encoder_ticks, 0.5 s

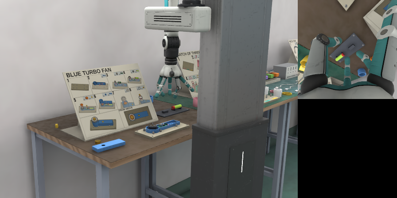R joints 19 61 122 0 -3 -18, 387 -112 117, 0 0 -100, 100 -2 0, 56, tips 0 -36 147, 111 -36 131, 21 29 147, -21 29 147, -113 -37 129. Torso joints 969. Base. Camera -951 1024 518, 78 -58 -24, -60 -80 1
2263,2739,3439,2047,2012,1846,56,0,-36,147,111,-36,131,21,29,147,-21,29,147,-113,-37,129,969,0,0,2048

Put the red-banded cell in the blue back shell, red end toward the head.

2357,2827,3231,2041,2132,1669,56,0,-35,146,113,-37,129,21,28,147,-21,28,147,-112,-36,130,969,0,0,2048
